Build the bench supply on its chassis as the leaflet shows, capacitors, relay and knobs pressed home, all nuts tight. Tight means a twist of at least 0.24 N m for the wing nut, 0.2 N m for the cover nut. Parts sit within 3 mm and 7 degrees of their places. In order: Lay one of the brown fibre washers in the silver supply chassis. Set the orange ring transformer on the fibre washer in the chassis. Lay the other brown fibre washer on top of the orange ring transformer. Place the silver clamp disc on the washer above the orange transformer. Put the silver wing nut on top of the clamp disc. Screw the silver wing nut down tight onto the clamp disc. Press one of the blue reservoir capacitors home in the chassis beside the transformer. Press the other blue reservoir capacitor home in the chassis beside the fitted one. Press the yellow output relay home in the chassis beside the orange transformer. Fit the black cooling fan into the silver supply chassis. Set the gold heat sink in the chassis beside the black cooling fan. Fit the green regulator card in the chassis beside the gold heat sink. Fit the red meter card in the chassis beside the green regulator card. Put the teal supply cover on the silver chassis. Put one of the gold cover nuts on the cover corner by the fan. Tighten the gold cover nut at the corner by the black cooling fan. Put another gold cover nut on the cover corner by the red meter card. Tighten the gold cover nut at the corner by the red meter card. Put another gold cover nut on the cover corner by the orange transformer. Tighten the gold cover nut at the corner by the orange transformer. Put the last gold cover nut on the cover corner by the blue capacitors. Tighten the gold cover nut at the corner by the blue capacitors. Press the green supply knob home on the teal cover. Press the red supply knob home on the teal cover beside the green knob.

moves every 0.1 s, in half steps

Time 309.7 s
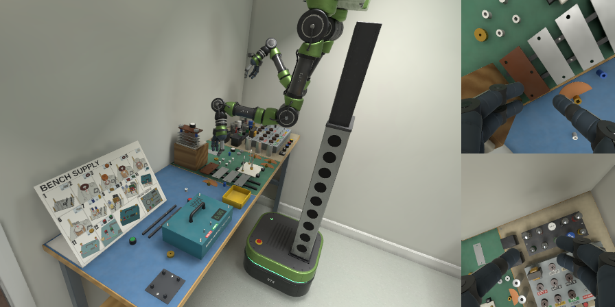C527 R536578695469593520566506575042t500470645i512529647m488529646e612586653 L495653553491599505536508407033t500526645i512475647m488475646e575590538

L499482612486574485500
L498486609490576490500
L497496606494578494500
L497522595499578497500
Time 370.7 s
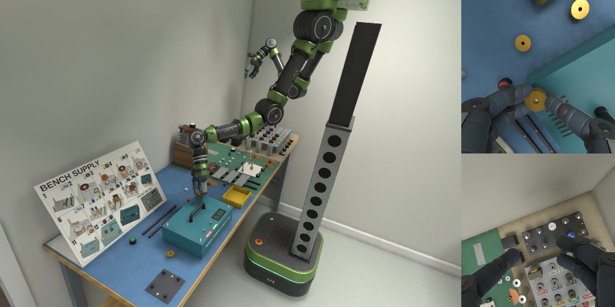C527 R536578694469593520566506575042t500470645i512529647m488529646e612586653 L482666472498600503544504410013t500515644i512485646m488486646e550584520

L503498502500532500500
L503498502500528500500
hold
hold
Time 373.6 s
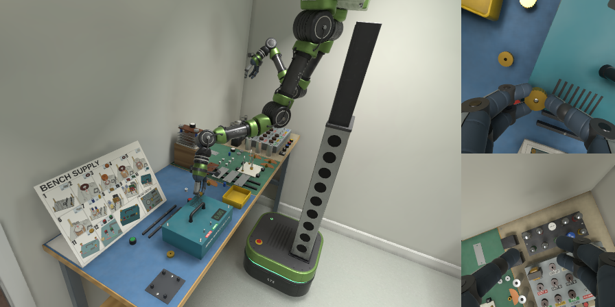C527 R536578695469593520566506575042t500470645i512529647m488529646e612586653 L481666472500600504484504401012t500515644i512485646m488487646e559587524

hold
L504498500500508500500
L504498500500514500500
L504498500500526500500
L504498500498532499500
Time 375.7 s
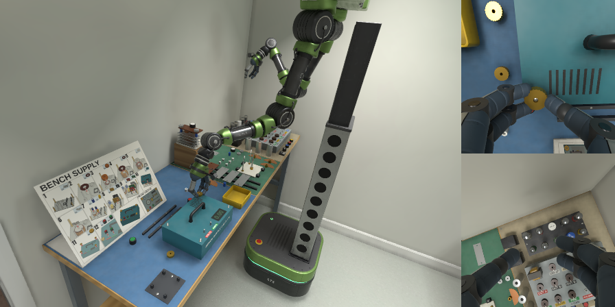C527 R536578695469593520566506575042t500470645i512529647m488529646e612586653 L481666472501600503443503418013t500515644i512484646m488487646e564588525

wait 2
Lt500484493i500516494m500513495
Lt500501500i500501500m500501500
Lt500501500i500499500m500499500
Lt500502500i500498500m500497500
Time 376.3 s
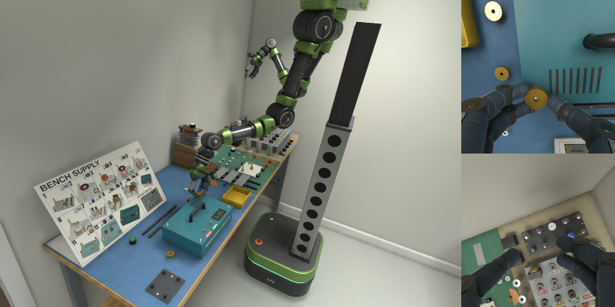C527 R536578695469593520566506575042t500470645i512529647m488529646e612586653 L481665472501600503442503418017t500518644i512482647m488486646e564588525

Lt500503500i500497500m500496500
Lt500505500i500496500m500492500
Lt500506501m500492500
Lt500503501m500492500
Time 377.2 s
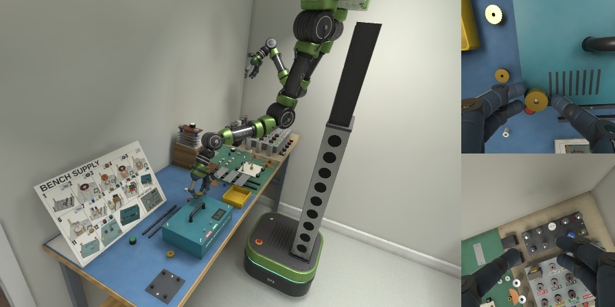C527 R536578695469593520566506575042t500470645i512529647m488529646e612586653 L481665472502600503442503419030t500524646i512477647m488476646e565588525

L503466499t500501500
L503460499t500499500
L503462499
L502470501
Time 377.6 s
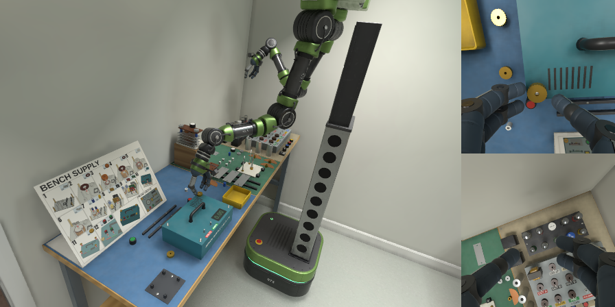C527 R536578695469593520566506575042t500470645i512529647m488529646e612586653 L481660472501600503442503419030t500524646i512477647m488477646e566589526

hold
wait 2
L503498499
hold
hold
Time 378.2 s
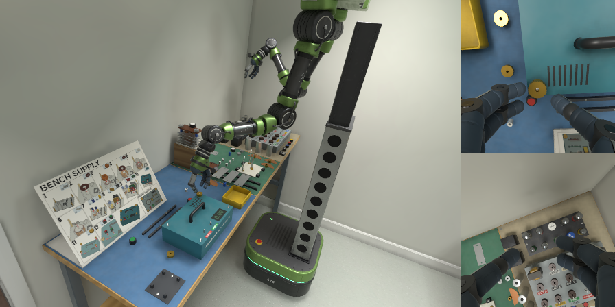C527 R536578695469593520566506575042t500470645i512529647m488529646e612586653 L481658472502600503442503419030t500524646i512477647m488477646e566589526

hold
L499498502500490500500t500502500i500498500m500498500
L494498506500478500500
L487498511498458499500i500498500
L483498513499440497500
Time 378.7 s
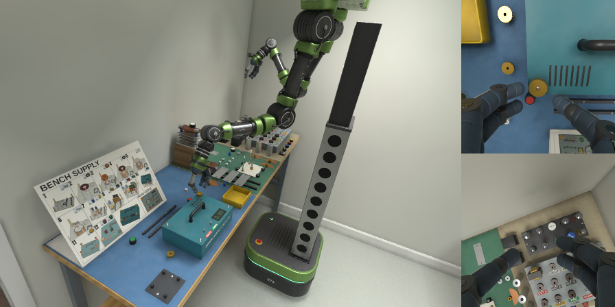C527 R536578695469593520566506575042t500470645i512529647m488529646e612586653 L481658473502600503450503413033t500526646i512476647m488475646e564589525

L477498517498428499500
L477498517497420498500
L474498517497418498500
L475498520497416498500
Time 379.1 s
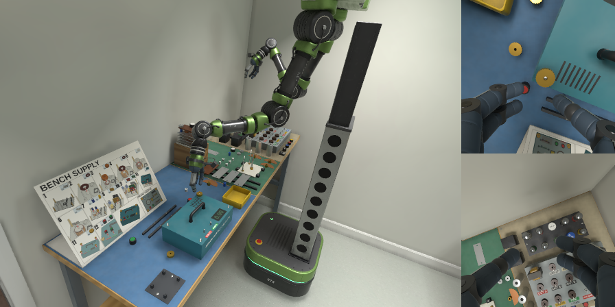C527 R536578695469593520566506575042t500470645i512529647m488529646e612586653 L477658476501600503490503401034t500526646i512475647m488475646e556586524

L476498518498416499500
L476496518498416499500
L479496518499416497500
L480496519499416497500
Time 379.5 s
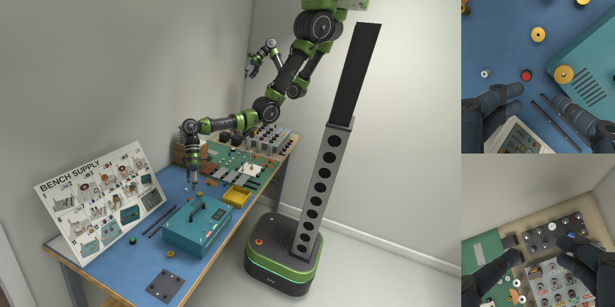C527 R536578695469593520566506575042t500470645i512529647m488529646e612586653 L472658479501600502536502407034t500526646i512475647m488475646e545582522

L486498517499416497500
L488498516498416499500
L494498515498416499500
L497496514498416499500
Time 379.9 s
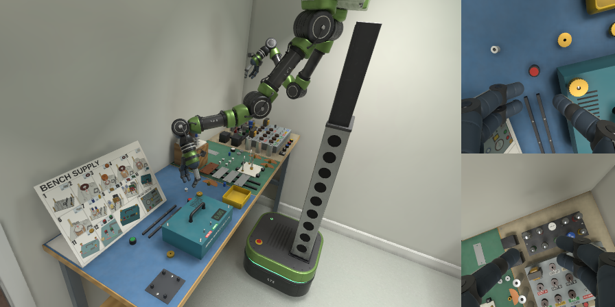C527 R536578694469593520566506575042t500470645i512529647m488529646e612586653 L470658481501600502574501433034t500526646i512475647m488475646e535576519

L502496513499416497500
L506496510499416497500
L509498508499416497500
L512500507499416497500
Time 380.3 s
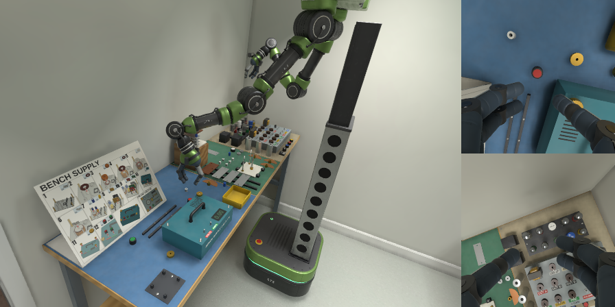C527 R536578694469593520566506575042t500470645i512529647m488529646e612586653 L470658483501600501596499474034t500526646i512475647m488475646e528571515

L513504505499416497500
L514510503499416497500
L513512501498416499500
L518514501498414499500
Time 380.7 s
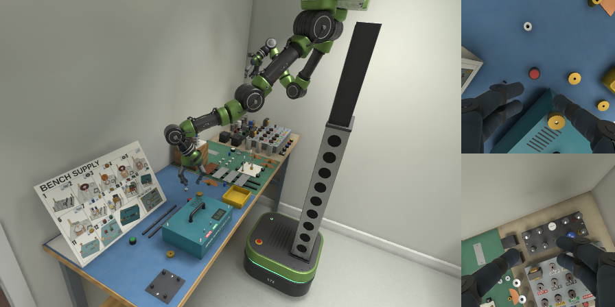C527 R536578694469593520566506575042t500470645i512529647m488529646e612586653 L472659484502600501598498520034t500526646i512475647m488475646e526568510

L522514501498412503500
L526512503497412505500
L534506505495410509500
L539498508495410509500
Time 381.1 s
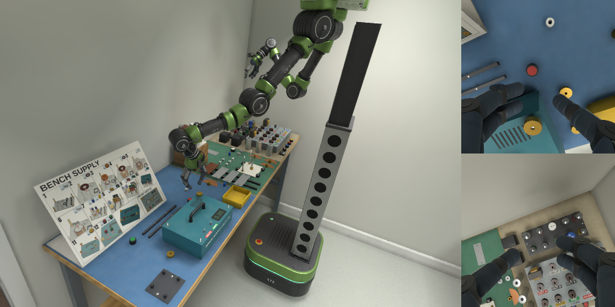C527 R536578694469593520566506575042t500470645i512529647m488529646e612586653 L475662484499600500577501564034t500526646i512475647m488475646e533572509

L545490509497412505500
L547482510502416501500
L548480509504420498500
L547484506507422495500
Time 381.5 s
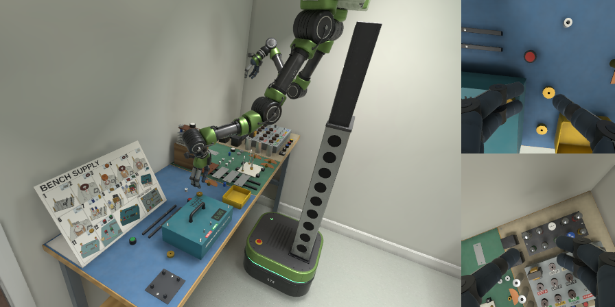C527 R536578695469593520566506575042t500470645i512529647m488529646e612586653 L482660485498600498539503592034t500526646i512475647m488475646e547581513

L542494503506422497500
L537504503504420498500
L535516504501418498500
L532524504500416500500
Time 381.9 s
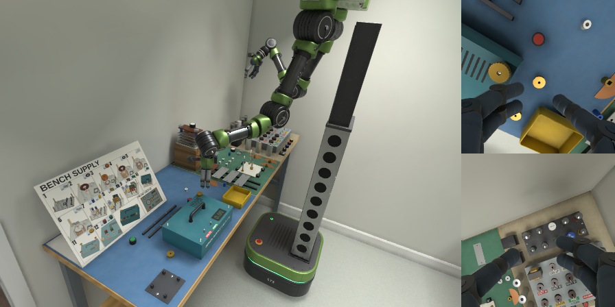C527 R536578694469593520566506575042t500470645i512529647m488529646e612586653 L488660486500600500495500600034t500526646i512475647m488475646e557585517

L528536504500418500500
L523544504499424502500
L517548503499438502500
L511546501499454502500
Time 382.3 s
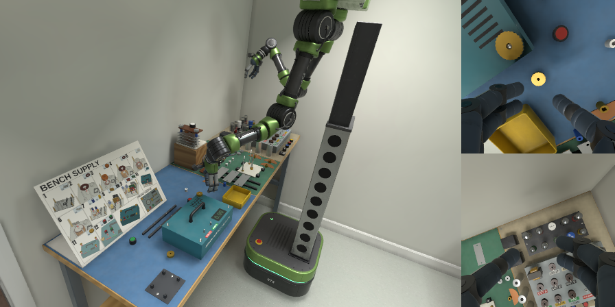C527 R536578695469593520566506575042t500470645i512529647m488529646e612586653 L491667486500600500454500589034t500526646i512475647m488475646e565588521

L505532498
L504518500500488500500
L503506499
hold
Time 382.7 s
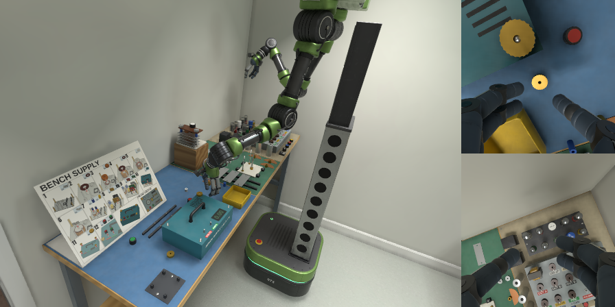C527 R536578695469593520566506575042t500470645i512529647m488529646e612586653 L492671486500600500444500583034t500526646i512475647m488475646e566588522

hold
hold
L501512503
L498526503
L497546505499500502500
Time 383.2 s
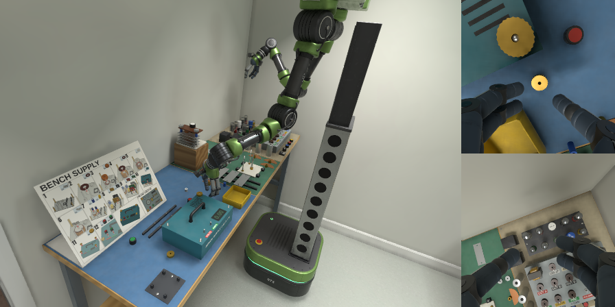C527 R536578695469593520566506575042t500470645i512529647m488529646e612586653 L492672486500600500444500583034t500526646i512475647m488475646e566588522

L495556504499498502500
L498554503
L500544500
L502532501
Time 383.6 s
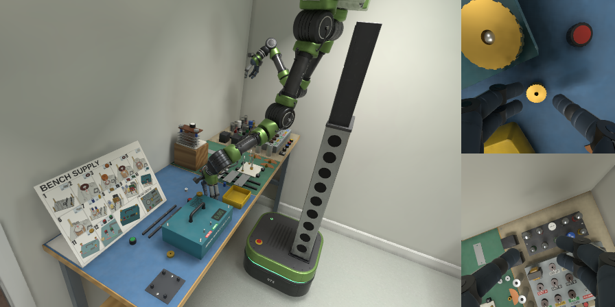C527 R536578695469593520566506575042t500470645i512529647m488529646e612586653 L491681487500600500443500582034t500526646i512475647m488475646e563587519

L502524501
L502514501
hold
hold
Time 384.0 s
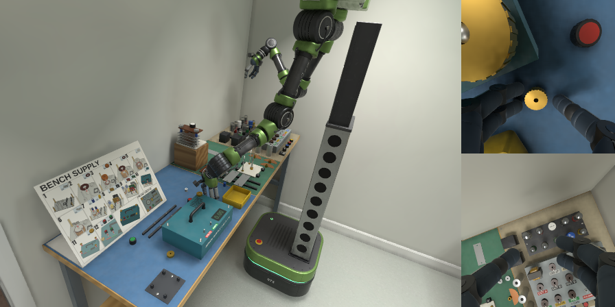C527 R536578695469593520566506575042t500470645i512529647m488529646e612586653 L491685487500600500443500582034t500526646i512475647m488475646e561587518

hold
Lt500495500i500504500m500504500
Lt500494500i500505500m500505500
Lt500494500i500505500
Lt500494500i500505500m500505500
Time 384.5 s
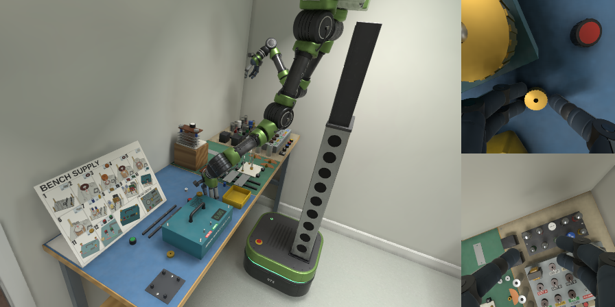C527 R536578695469593520566506575042t500470645i512529647m488529646e612586653 L491685487500600500443500582024t500521646i512479647m488479646e561587518

Lt500494500i500505500m500505500
Lt500494500i500505500m500505500
Lt500499500i500502500m500505500
Lt500496498i500503499m500502499
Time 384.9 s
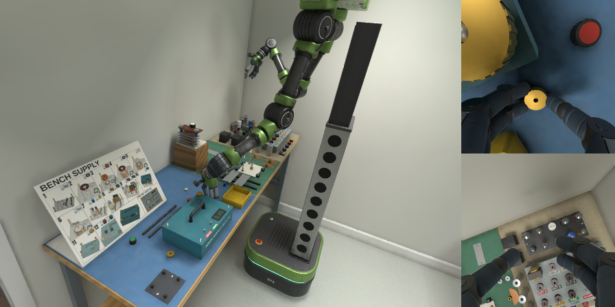C527 R536578695469593520566506575042t500470645i512529647m488529646e612586653 L491684487500600500443500582018t500517646i512482647m488483647e561587518

Lt500492496i500506497m500505498
Lt500487495i500509497m500507497
Lm500508497
Lt500490496i500509497
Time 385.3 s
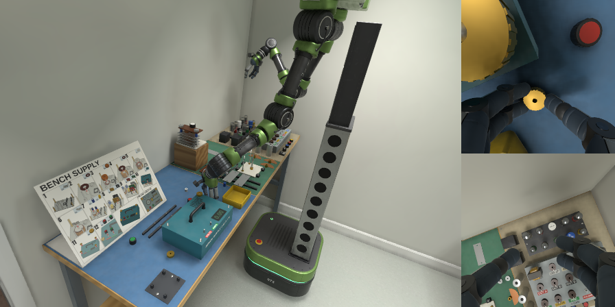C527 R536578695469593520566506575042t500470645i512529647m488529646e612586653 L491685487500600500443500582015t500515645i512483647m488482647e561587518

hold
hold
L501484498
L501468498
L503442499
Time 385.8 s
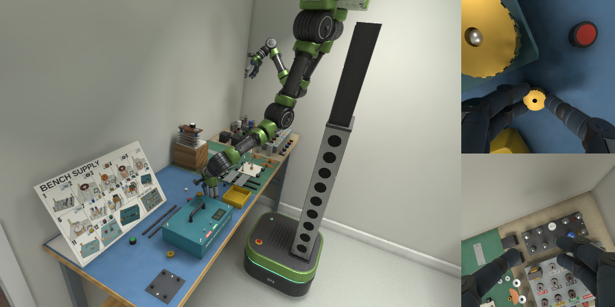C527 R536578694469593520566506575042t500470645i512529647m488529646e612586653 L491682487500600500443500582015t500515645i512483647m488482646e562587519

L500422504
L478410519
L454410541498502499500
L428418558
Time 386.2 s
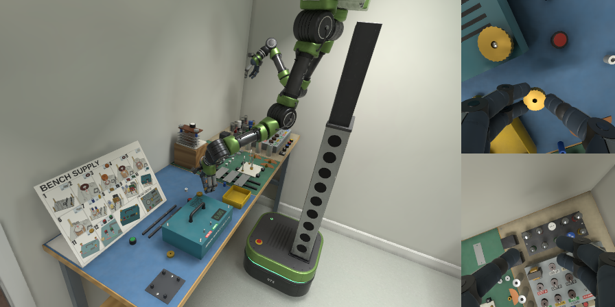C527 R536578695469593520566506575042t500470645i512529647m488529646e612586653 L486668490500600499444501583015t500515645i512483647m488482646e565588522

L415426569498502499500
L410432571498502499500
L413436568
L429448556
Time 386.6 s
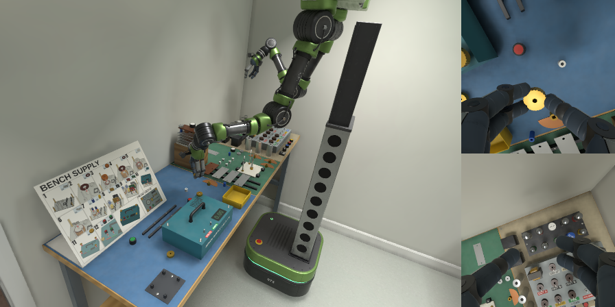C527 R536578695469593520566506575042t500470645i512529647m488529646e611586653 L472658501501600498445502583015t500515645i512483647m488482646e560587524

L450462543500502500500
L472476525
hold
hold
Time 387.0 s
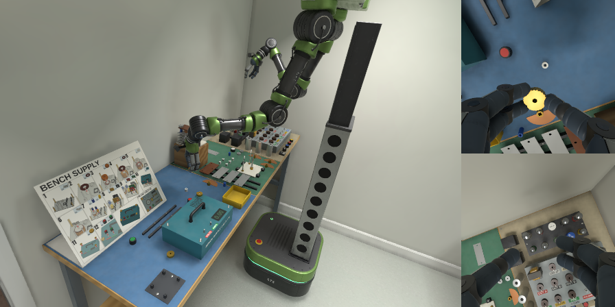C527 R536578695469593520566506575042t500470645i512529647m488529646e612586653 L467654506501600498445503584015t500515645i512483647m488482646e556586524

hold
hold
hold
B494502500
B483506500
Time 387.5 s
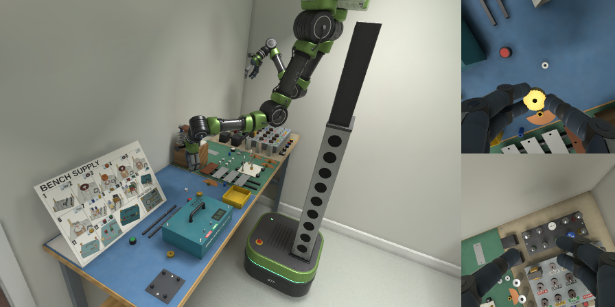C527 R536579694469593520566506575042t500470645i512529647m488529646e612586653 L468654505501600498445503584015t500515645i512483647m488482646e556586524

B469510501
B458514501
B449517501
B442520501
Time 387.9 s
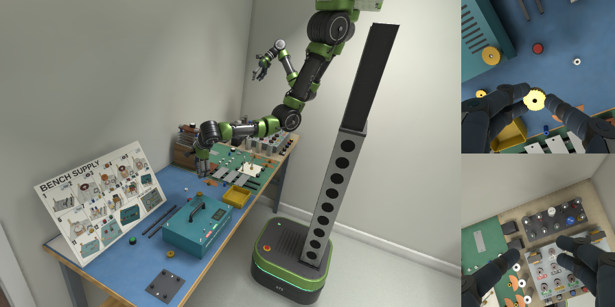C527 R548578682469593520566506575042t500470645i512529647m488529646e624586640 L480654493501600498445502584015t500515645i512483647m488482646e569586512

B438521502
B438521501
Lt500492497i500510496m500509496 B441520501
B445519501
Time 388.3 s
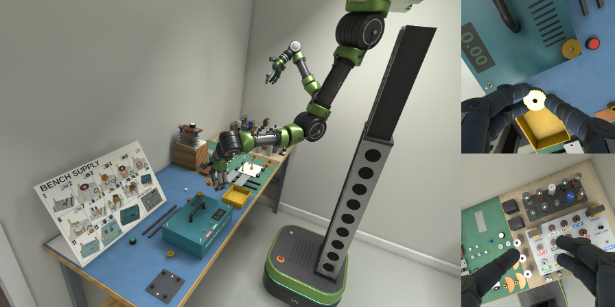C527 R569578659468593520566506575042t500470645i512529647m488529646e643586621 L501654470501600498445502583015t500515645i512483646m488483646e588586492

B452516501
B461513501
L501498503 B472509501
B485506501
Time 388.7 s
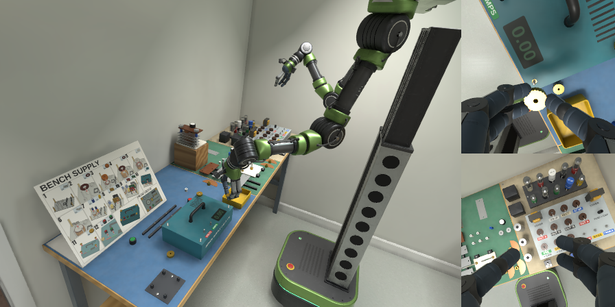C527 R580578648468593520566506575042t500470645i512529647m488529646e655586608 L513654459501600498445502583015t500516645i512484646m488483646e600586479

hold
hold
hold
hold
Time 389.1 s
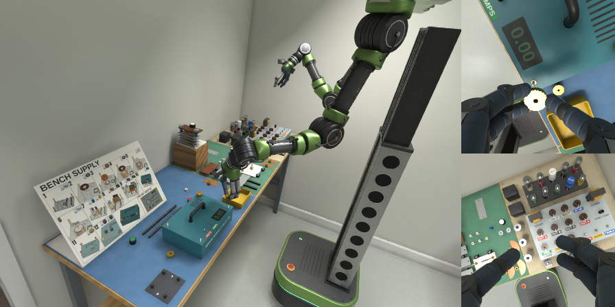C527 R579579649469593520566506575042t500470645i512529647m488529646e656586607 L512655459501600498445503583015t500516645i512484646m488483646e601586478

hold
hold
hold
hold
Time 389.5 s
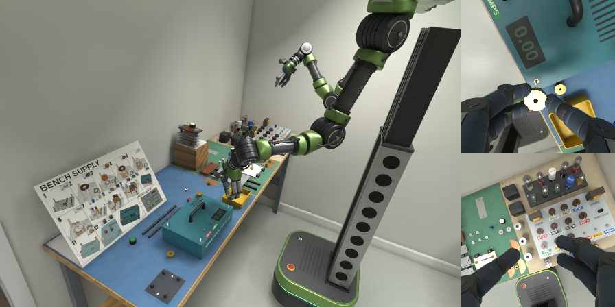C527 R581578648468593520566506575042t500470645i512529647m488529646e656586607 L513654458501600498444502583015t500516645i512484646m488483646e601586478

Lt500490497i500508498m500507498
hold
hold
hold
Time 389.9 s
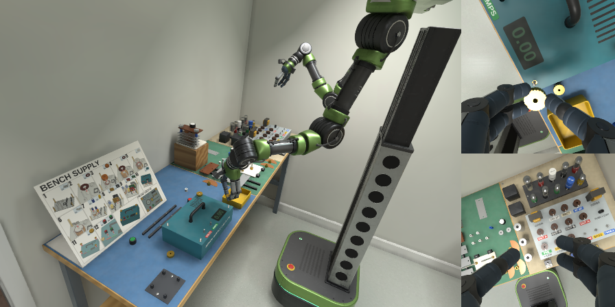C527 R580578648469593520566506575042t500470645i512529647m488529646e656586607 L512654459501600498444502583015t500515645i512483647m488483646e601586478

hold
L504510498
L504524498499500502500
L505536496
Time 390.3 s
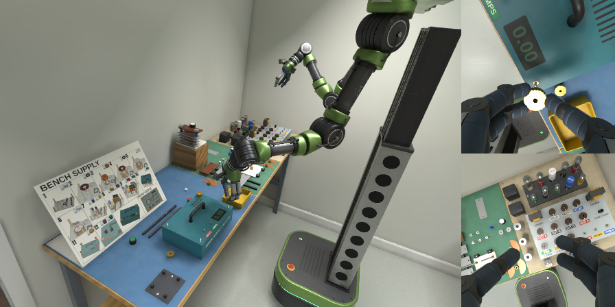C527 R580578648468593520566506575042t500470645i512529647m488529646e656586607 L513656458501600498445502583015t500515645i512483647m488483646e601586477

L505538496498500503500
L505532496
L504522498
L503514499
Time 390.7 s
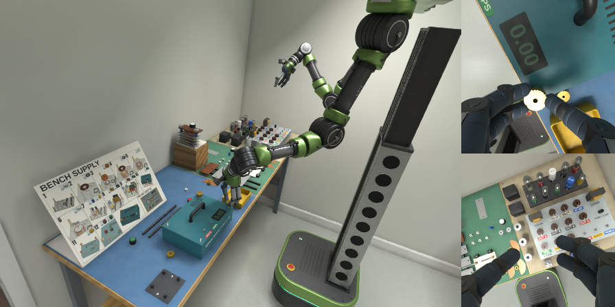C527 R580578648468593520566506575042t500470645i512529647m488529646e656586607 L513662458499600497445502583015t500515645i512483647m488483646e601586477

L503510499
L502506501
hold
hold
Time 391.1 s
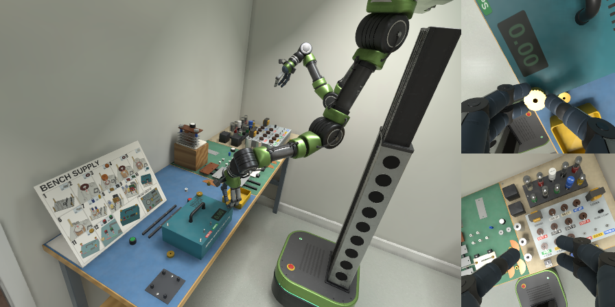C527 R580578648468593520566506575042t500470645i512529647m488529646e656586607 L513663458499600497444502583015t500515645i512483647m488483646e601586477

hold
hold
L503502499
L503504499i500509496
L503506499
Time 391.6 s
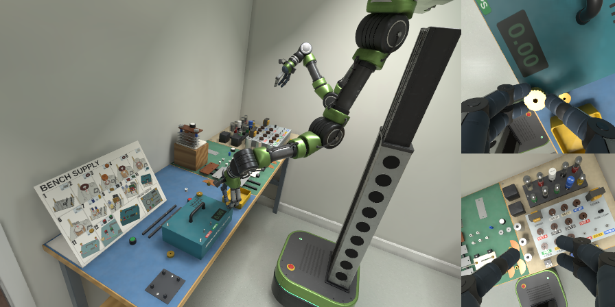C527 R580578648468593520566506575042t500470645i512529647m488529646e656586607 L513664458499600497445502583015t500516645i512484646m488483646e601586477

L502506501
L502504501
hold
hold
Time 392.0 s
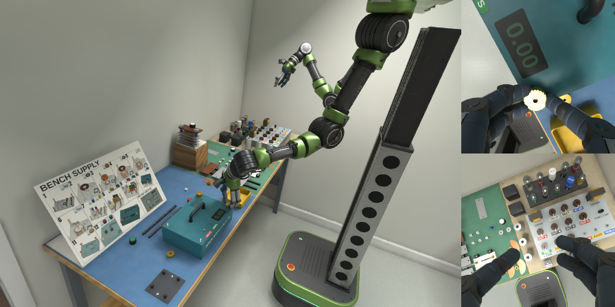C527 R580578648468593520566506575042t500470645i512529647m488529646e656586607 L513664458499600497445502583015t500516645i512483646m488483646e600586477

hold
L503498502500522500500
L503498502500548500500
L506498501500584500500
L506496501500612500500
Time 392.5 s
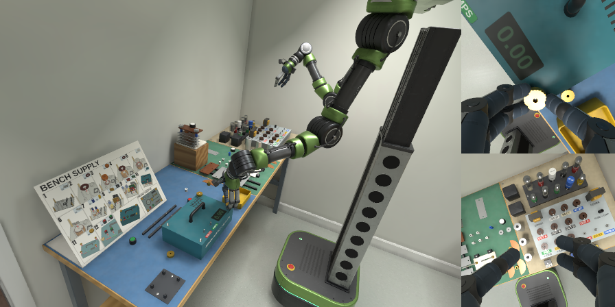C527 R580578648468593520566506575042t500470645i512529647m488529646e656586607 L513664458499600497457502590015t500515645i512483646m488483646e597584475

L509496500500632500500
L509496500500640500500
L507496499501642498500
L508496498501642498500
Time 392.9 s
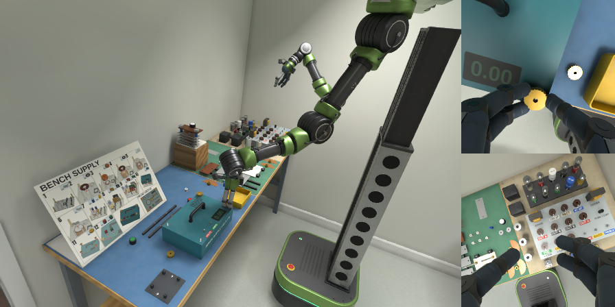C527 R580578648468593520566506575042t500470645i512529647m488529646e656586607 L514665458496600498536503593015t500515645i512483646m488484646e586579472

L506496497501642498500
L507496495501644498500
L507496495499644497500
L506496494498644499500
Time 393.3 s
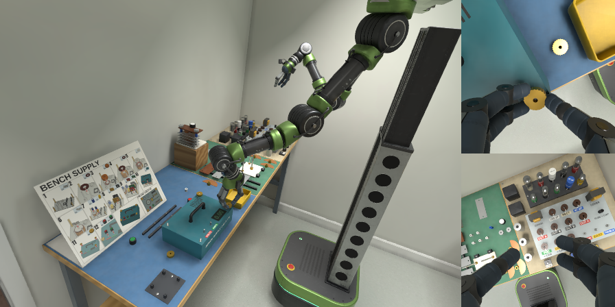C527 R580578648469593520566506575042t500470645i512529647m488529646e656586607 L514665457496600501592503540015t500515645i512483646m488484646e576573473

L503496495498644499500
L503496495498644499500
L501496494498644499500
L501496494498644499500
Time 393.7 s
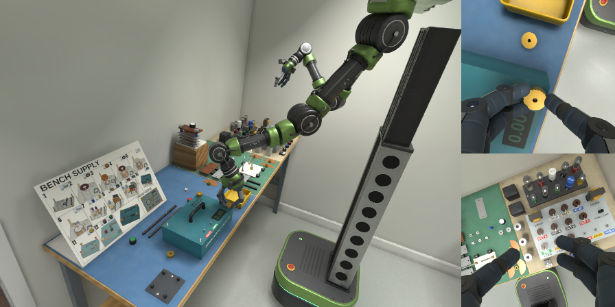C527 R580578648469593520566506575042t500470645i512529647m488529646e656586607 L514665456498600503592503462015t500515645i512483646m488483646e577575478

L498496495498644499500
L498496495498644499500
L498496496497644501500
L497496498499644502500
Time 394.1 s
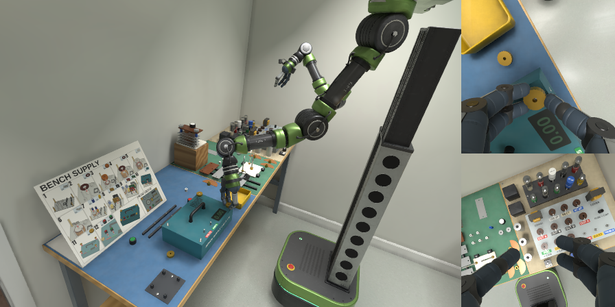C527 R580578648468593520566506575042t500470645i512529647m488529646e656586607 L513665456501600504537503407015t500515645i512482646m488483646e588581483

L498496499499642502500
L497496501499644502500
L499498502499644502500
L499498502499640502500
